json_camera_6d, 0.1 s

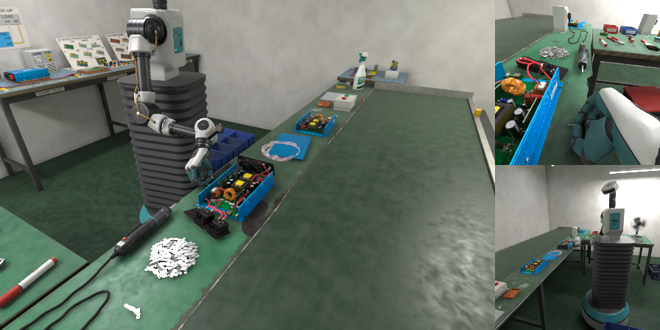R -147 73 1028, 37 93 5, -65 30 -69, 0, tips 18 38 106, 19 53 108, 7 43 73, -10 40 65, -21 39 59. Base. Camera 556, 0 -88 -48
{"arm": {"position": [-0.147, 0.073, 1.028], "rotation": [0.660, -0.221, -0.718, -0.654, 0.300, -0.694], "gripper": 0.000, "thumb": [0.018, 0.038, 0.106], "index": [0.019, 0.053, 0.108], "middle": [0.007, 0.043, 0.073], "ring": [-0.010, 0.040, 0.065], "little": [-0.021, 0.039, 0.059]}, "base": [0.000, 0.000, 0.000]}

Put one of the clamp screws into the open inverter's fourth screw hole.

{"arm": {"position": [-0.147, 0.074, 1.028], "rotation": [0.660, -0.222, -0.718, -0.654, 0.299, -0.694], "gripper": 0.000, "thumb": [0.018, 0.041, 0.104], "index": [0.019, 0.051, 0.106], "middle": [0.007, 0.043, 0.070], "ring": [-0.010, 0.040, 0.063], "little": [-0.021, 0.039, 0.056]}, "base": [0.000, 0.000, 0.000]}
